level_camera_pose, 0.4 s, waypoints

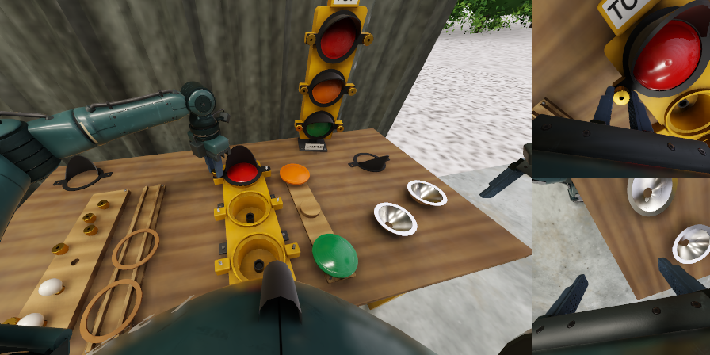R 463 281 186, 0 100 0, 0 0 100, 110. L -151 358 403, 0 100 -1, 79 0 -62, 23. Base. Head 3 44. Camera 1306, 0 69 72, 100 0 0
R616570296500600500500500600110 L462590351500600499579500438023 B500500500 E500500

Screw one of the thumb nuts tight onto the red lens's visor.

L462589351500600499594500466038
